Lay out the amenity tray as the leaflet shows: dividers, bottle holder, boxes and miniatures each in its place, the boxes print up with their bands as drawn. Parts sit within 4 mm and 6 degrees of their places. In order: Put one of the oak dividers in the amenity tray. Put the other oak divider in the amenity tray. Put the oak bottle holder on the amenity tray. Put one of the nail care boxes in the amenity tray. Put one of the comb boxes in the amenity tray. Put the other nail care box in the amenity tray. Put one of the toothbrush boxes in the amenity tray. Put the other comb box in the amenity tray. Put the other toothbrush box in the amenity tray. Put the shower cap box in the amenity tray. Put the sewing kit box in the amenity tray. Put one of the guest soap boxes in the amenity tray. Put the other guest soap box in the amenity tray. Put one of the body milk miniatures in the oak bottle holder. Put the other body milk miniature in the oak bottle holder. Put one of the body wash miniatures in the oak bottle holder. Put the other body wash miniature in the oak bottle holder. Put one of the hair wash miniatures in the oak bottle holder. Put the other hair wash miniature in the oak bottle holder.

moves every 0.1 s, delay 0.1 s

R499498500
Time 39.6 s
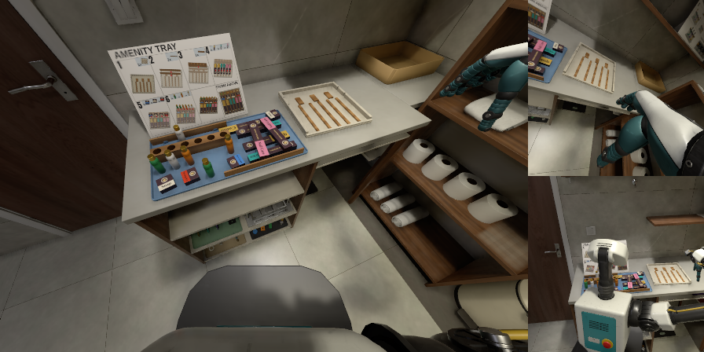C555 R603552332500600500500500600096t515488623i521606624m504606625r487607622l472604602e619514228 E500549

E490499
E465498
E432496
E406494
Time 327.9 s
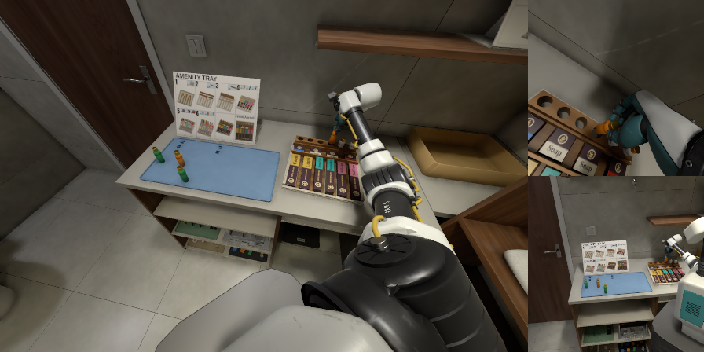C549 R584612419495600500524501597011t515532625i522559623m503556621r490540566l478539559e580586317 E468547

hold
hold
R500496498
R500488498
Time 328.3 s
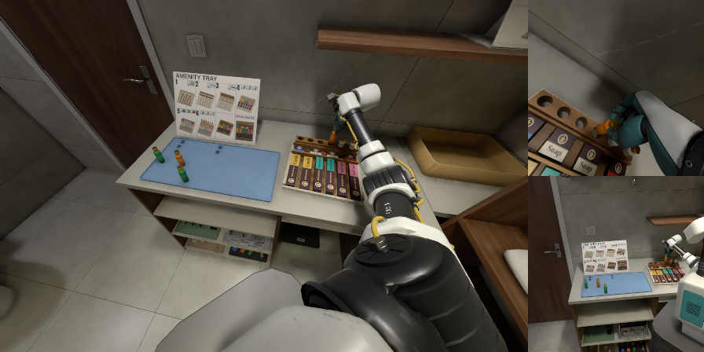C549 R584612418496600500524501597010t515534624i523561624m503557621r490540566l478539559e580586317 E468547

R499486498
R498489498t499500500
hold
hold
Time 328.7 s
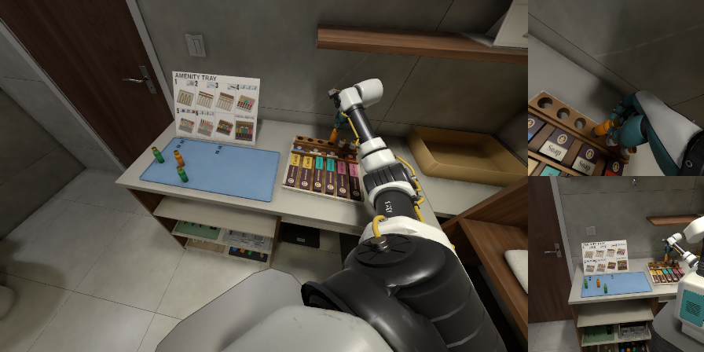C549 R584609418495600499524502597011t514533624i523561624m503557622r490540566l478539559e580584317 E468547

Rt500504500i499497499
Rt501505500
Rt501507499
R499496498500500499500
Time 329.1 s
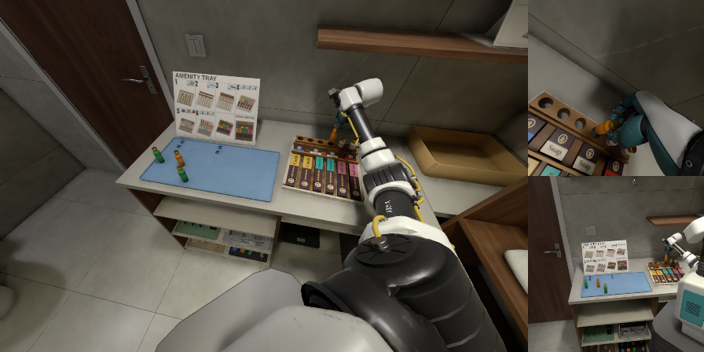C549 R584609418495600499524502597012t514532625i522560624m503556621r490540566l478539559e580584317 E468547

R498494497501500498500
R495494496501500495500
R491496494502500490500
R489499494502500489500
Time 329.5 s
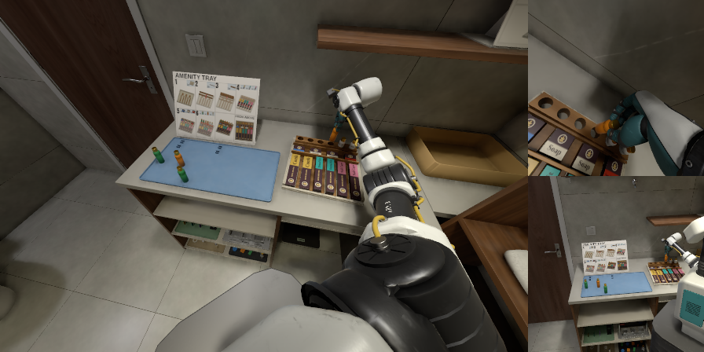C549 R583608417500600500525500597011t514532625i522560624m503557621r490540566l478539559e579586317 E468547

R492503495502500492500
R496504497501500496500
R499504498500500498500
R500501498
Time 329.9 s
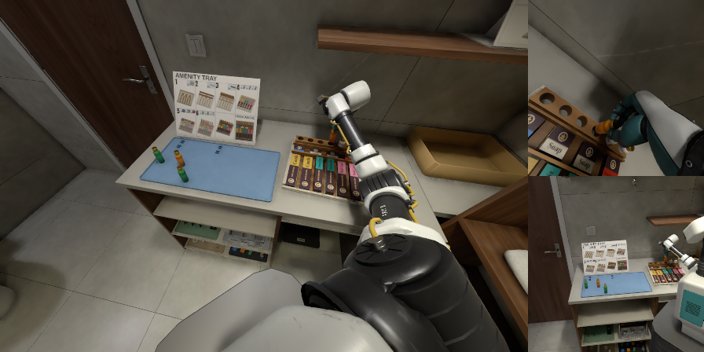C549 R581609416510599502524496597011t514532625i522560624m503557621r490540566l478539559e578589316 E468547

hold
hold
hold
R500498498499501500500
hold
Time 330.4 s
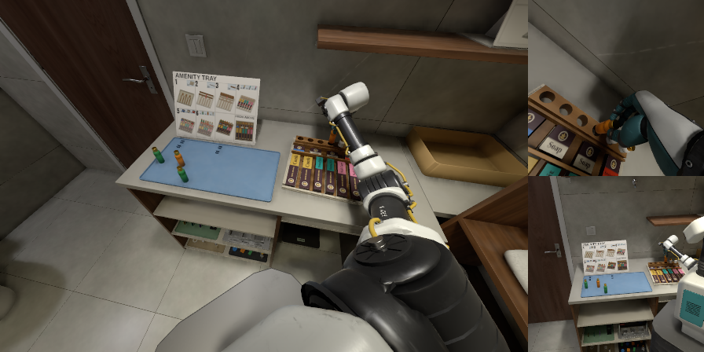C549 R581610416511599502524496597011t514532625i522560624m503557621r490540566l478539559e577589316 E468547

R499500497
R498502497499500500500
R498503497
R498502498
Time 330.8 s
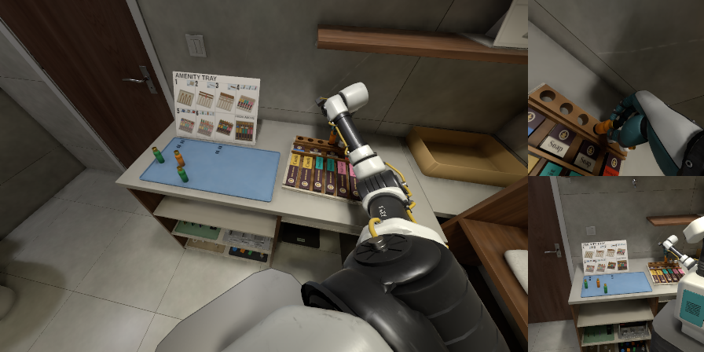C549 R581611416510599500525498597011t514532625i522560624m503557621r490540566l478539559e577590316 E468547

R499501498
R499500498
R499500498500500501500
R500501498500500502500
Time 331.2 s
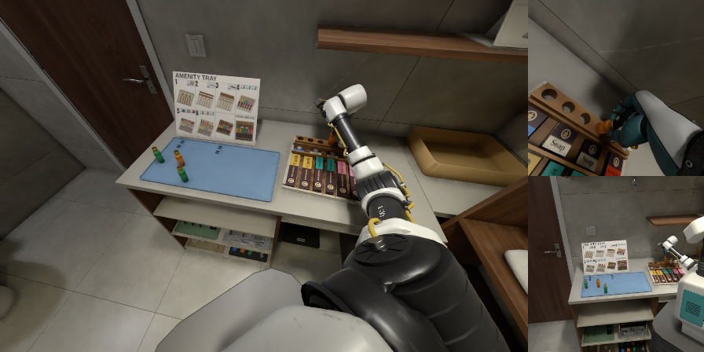C549 R580612416510599500525498597011t514532625i522560624m503557621r490540566l478539559e577590315 E468547

R502501499499500503500
R503501500498500504500
R502500500498500504500
R502500500
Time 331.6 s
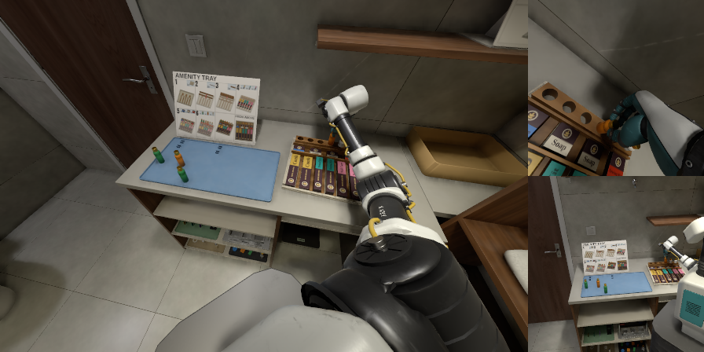C549 R581614416506600498525501597011t514532625i522560624m503557621r490540566l478539559e577589316 E468547

R501499499499500501500
hold
hold
hold
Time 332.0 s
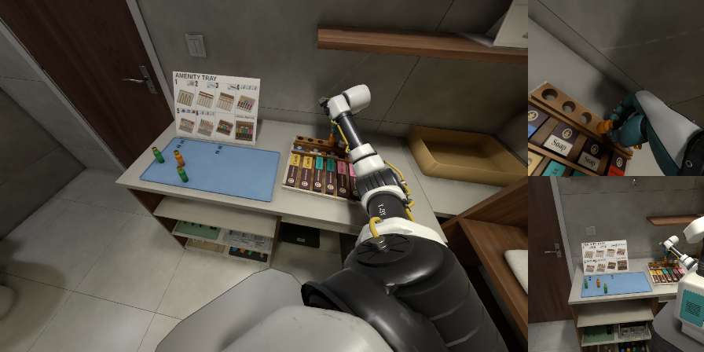C549 R581614416504600496525503597011t514532625i522560624m503557621r490540566l478539559e576589317 E468547

R502503500499500503500
R504508501498500505500
R504513501497500505500
R502514500
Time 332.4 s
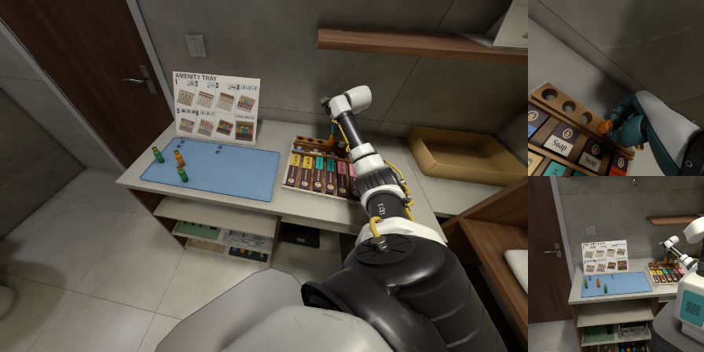C549 R582617417500600494525506597011t514532625i522560624m503557621r490540566l478539559e575588318 E468547

R501510499
R500505498
R500502498
R500501498
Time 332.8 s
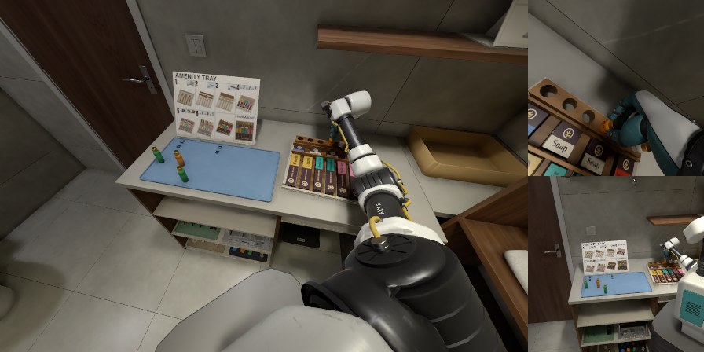C549 R583621417498600493525507597011t514532625i522560624m503557621r490540566l478539559e575589317 E468547

hold
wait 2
Rt500501500i500498500m500499500
Rt500499500i500499500m500499500
Rt500498500i500502500m500502500
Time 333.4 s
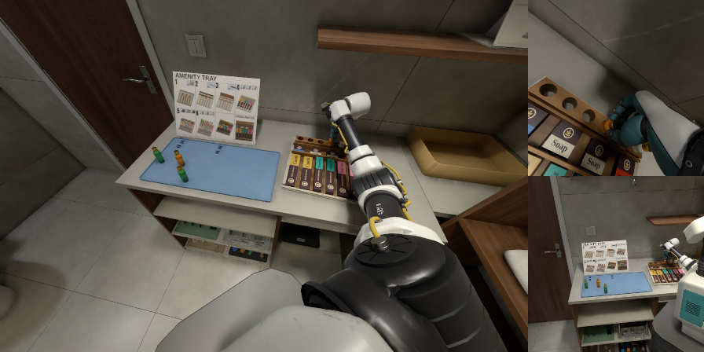C549 R583622417499600493525507597012t514532626i522561624m503557622r490540566l478539559e575589317 E468547

Rt500496500i500505500m499505500
Rt500491499i500509500m500510501
Rt501493499i501508501m502511503
Rt501497499i501503501m502506503
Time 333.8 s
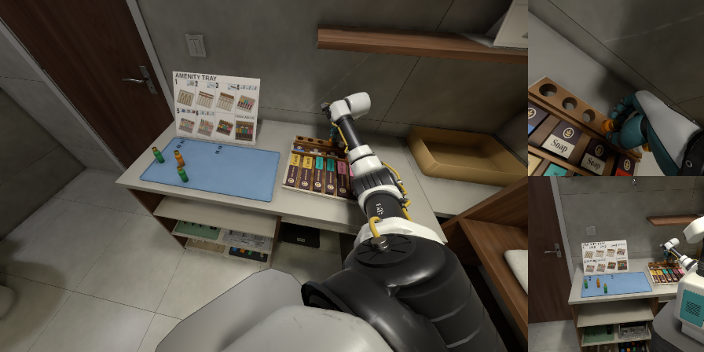C549 R583622417499600493525507597028t514524625i523568624m503566623r490540566l478539559e575589317 E468547

Ri501499501m503502502
R499492498m502500501
R499481498t500501500i500499500
R497473498
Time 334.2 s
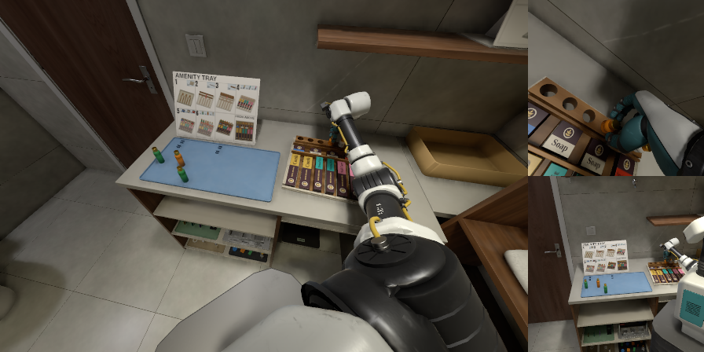C549 R582619417499600493525507597028t515525624i523568625m506568625r490540566l478539559e575589318 E468547

R493471498
R481478499501499500500
R464488500501498500500
R449496501502497500500
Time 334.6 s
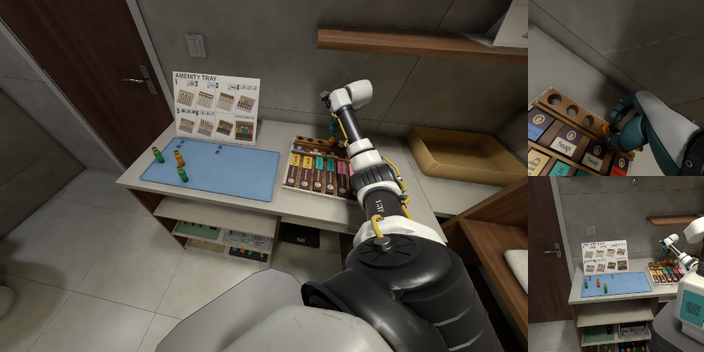C549 R575611417499600494524506597028t515525624i523568625m506568625r490540566l478539559e571588320 E468547

R438498501502497500500
R434498501502496499500
R432498501503496499500
R435498501503496500500
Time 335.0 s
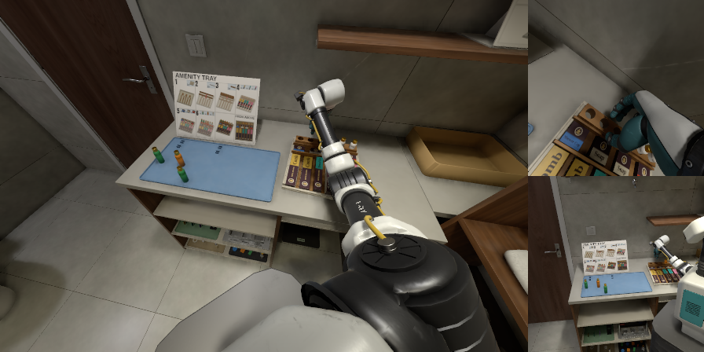C549 R550611418500600497519503598028t515525624i523568625m506568625r490540566l478539559e555595323 E468547

R438498501503497500500
R450498500502497500500
R465499500
R481498500
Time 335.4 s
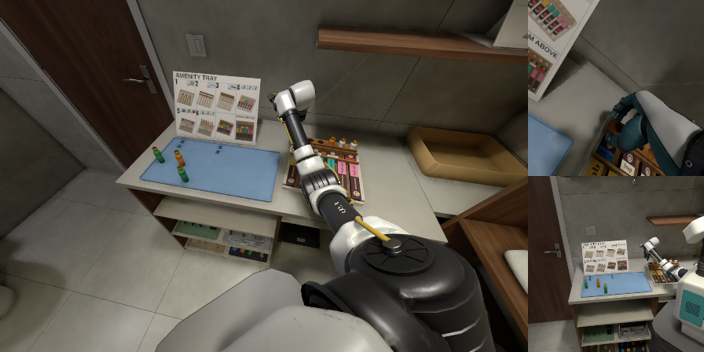C549 R530611419500600500515500599028t515525624i523568625m506568625r490540566l478539559e539597324 E468547

hold
R498498498
R500498498
hold
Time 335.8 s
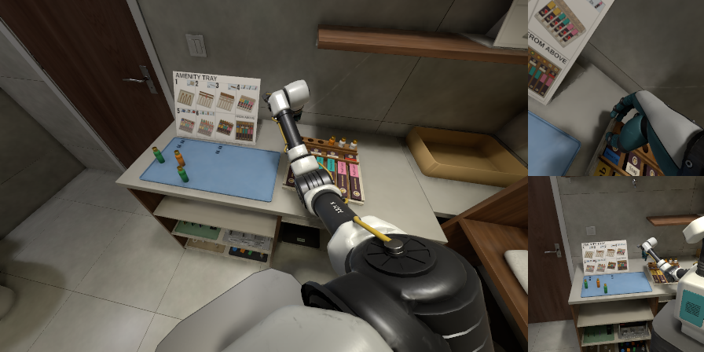C549 R528612419500600500515500599028t515525624i523568625m506568625r490540566l478539559e537597324 E468547

hold
hold
R500498499
hold
hold
R500497499
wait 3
B499501507
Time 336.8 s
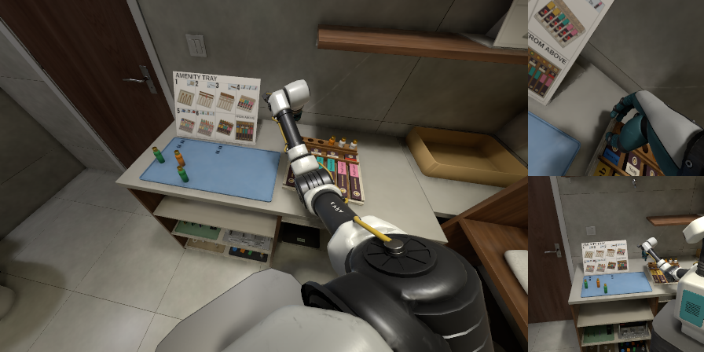C549 R528611420500600500515500599028t515525624i523568625m506568625r490540566l478539559e537597324 E468547

B498503519
R499498498 B496506532
B494508543
B492509553
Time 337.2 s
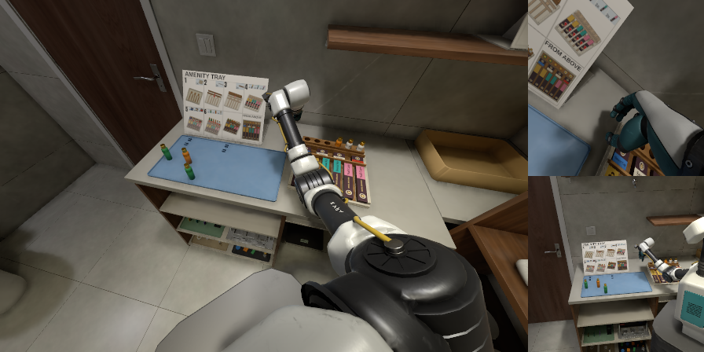C549 R528612419500600500515500599028t515525624i523568625m506568625r490540566l478539559e535597323 E468547

B491511563
B491512570
B491512572
B490512574
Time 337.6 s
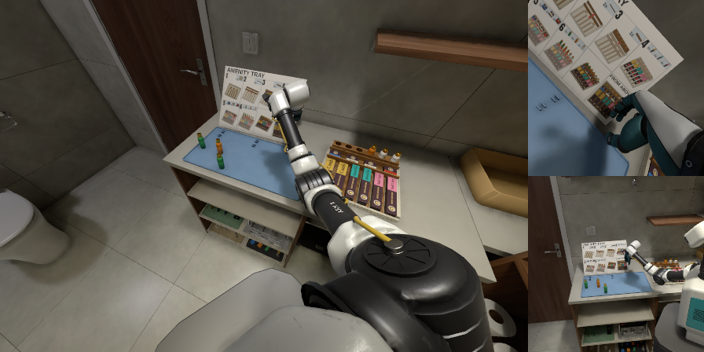C549 R528611420500600500515500599028t515525624i523568625m506568625r490540566l478539559e534597324 E468547

B490512573
B490512569
B491511564
B492510556
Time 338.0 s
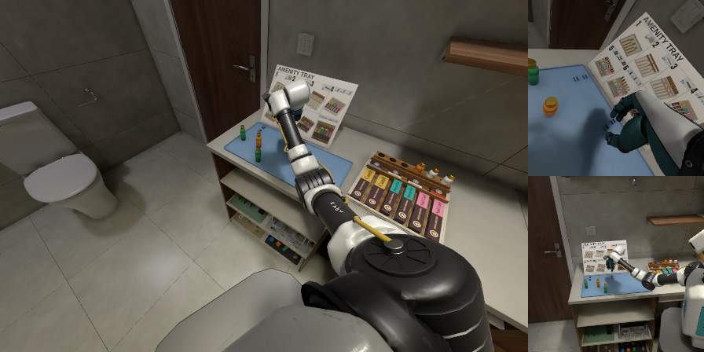C549 R528611420500600500515500599028t515525624i523568625m506568625r490540566l478539559e535597324 E468547

B494508546
B496506534
B498503521
B499501508
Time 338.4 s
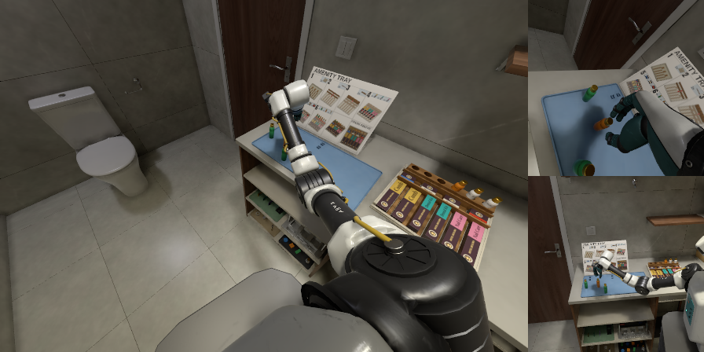C549 R529611420500600500515500599028t515525624i523568625m506568625r490540566l478539559e537597324 E468547

hold
hold
hold
hold
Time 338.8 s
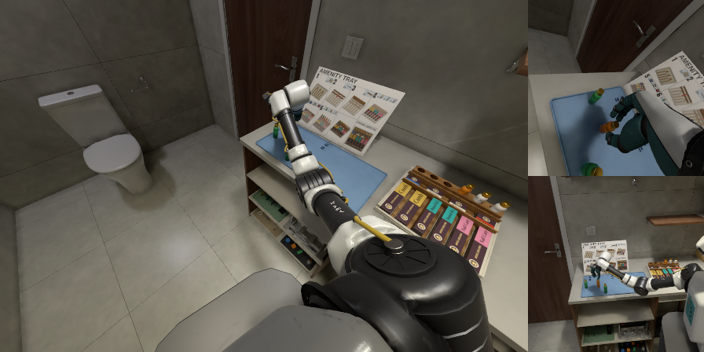C549 R528612420500600500515500599028t515525624i523568625m506568625r490540566l478539559e537597324 E468547

hold
hold
hold
R510498505t500499500i500502500m500501500
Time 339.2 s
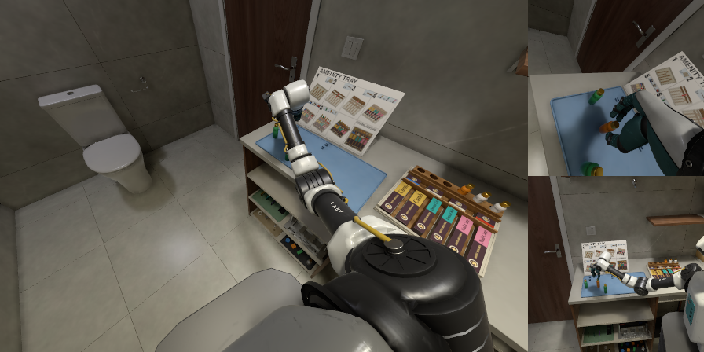C549 R528612420500600500515500599028t515525624i523568625m506568625r490540566l478539559e537597324 E468547

R519498512
R520499512
R513502508
R506508503
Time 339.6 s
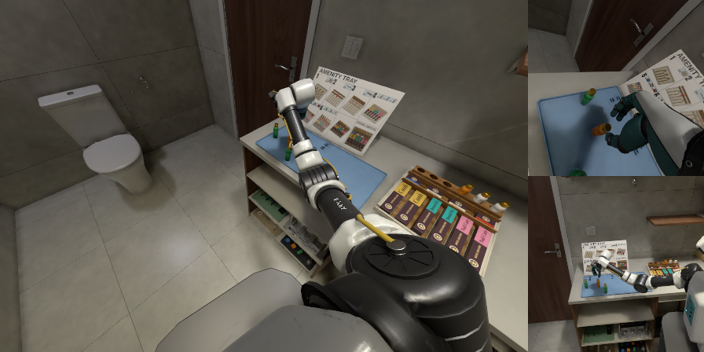C549 R535612424500600500515500599030t515524624i523570625m506569625r490540566l478539559e540594326 E468547

R502513500
R500512498
R499506498
hold
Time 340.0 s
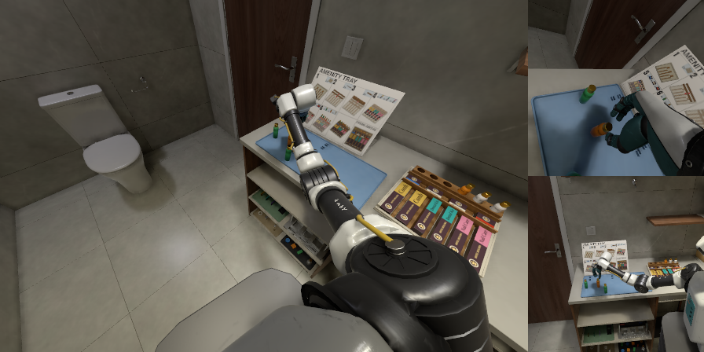C549 R535617425500600500515500599030t515524624i523570625m506569625r490540566l478539559e541595325 E468547

hold
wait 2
R499500498
R499508498
R499515499
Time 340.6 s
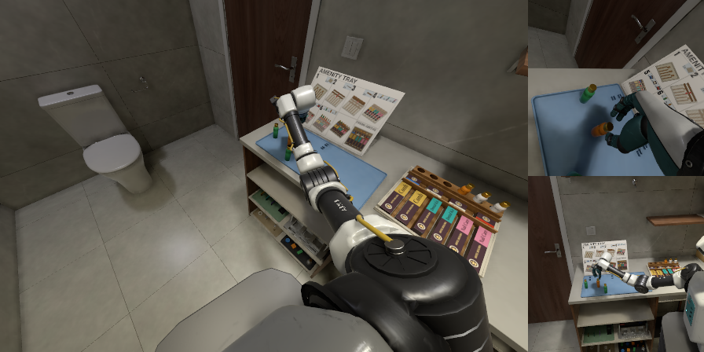C549 R535618425500600500515500599030t515524624i523570625m506569625r490540566l478539559e541596324 E468547

R500513499
R500507499
hold
hold
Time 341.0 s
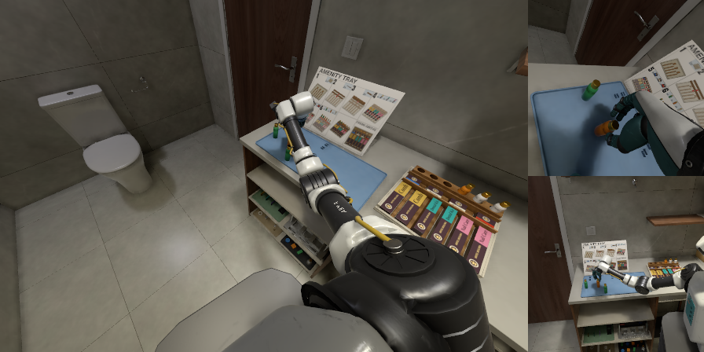C549 R535623425500600500515500599030t515524624i523570625m506569625r490540566l478539559e541597324 E468547

hold
Rt501505500i498498500m499497500
Ri499497500m499495499
Rt501505500i499496499m499495498
Rt501506500i500496499m499495498
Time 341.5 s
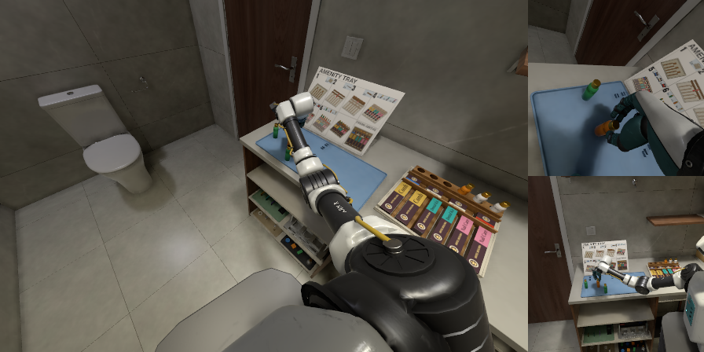C549 R535623425500600500515500599021t516529624i522566625m505564624r490540566l478539559e541597324 E468547

Rt501506500i500496500m499496499
Rt500504500i500497500m499496499
Ri500497500m500496499
Rt500502500i500496499m500496499
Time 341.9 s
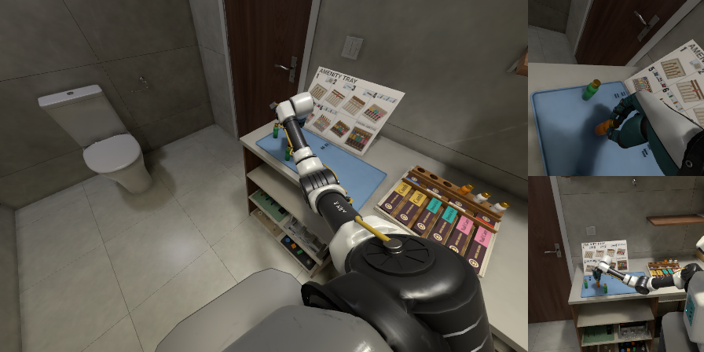C549 R535623425500600500515500599014t516533625i522563625m504561623r490540566l478539559e541597324 E468547

Rt499503499i500496499m500496499
Rt499505499i499496499m500496499
Ri499496499
Rt499506499
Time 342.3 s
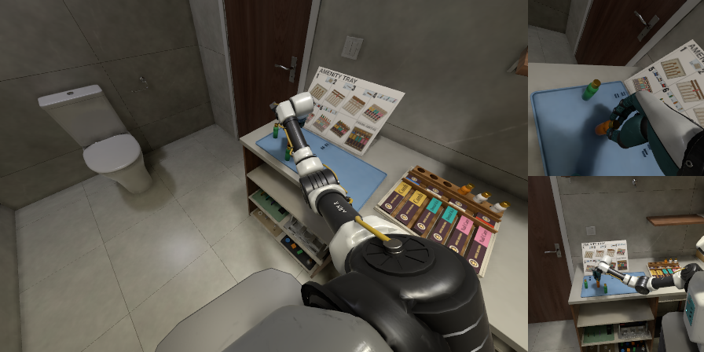C549 R535623425500600500515500599012t516532625i522560624m504559623r490540566l478539559e541597324 E468547

hold
R499495498
R499489498
R500476498
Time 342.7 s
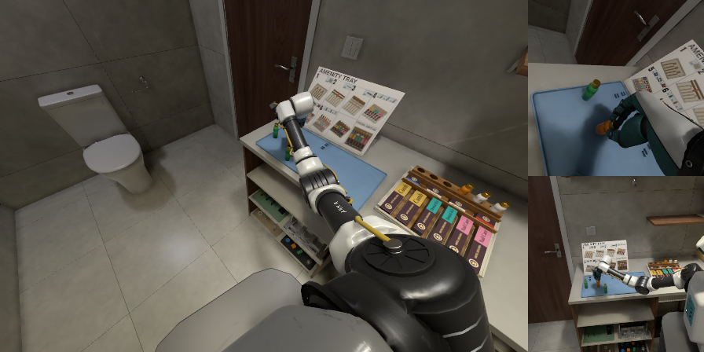C549 R535622425500600500515500599012t515532625i522560624m504559623r490540566l478539559e540597324 E468547

R500462498
R507454498500501500500
R520452496500504500500
R531460495500506500500
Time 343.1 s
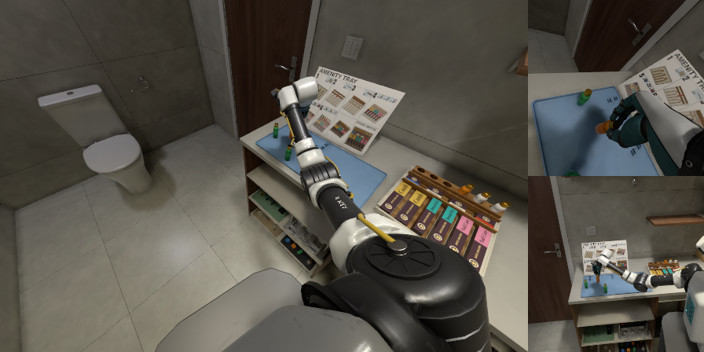C549 R539606424500600500517500599012t515532625i522560624m504559623r490540566l478539559e542591327 E468547

R534471495500506500500
R527484496500505500500
R513492497
hold
